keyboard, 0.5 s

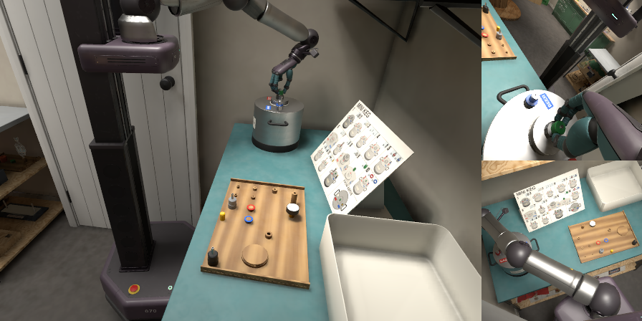R 187 367 1213, 0 100 0, -95 0 -32, 17, tips 14 30 124, 24 62 125, 7 62 124, -10 41 57, -22 42 52. Base. Camera 1394, 2 51 86, 100 -4 0

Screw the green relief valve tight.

> a1 e57 x15
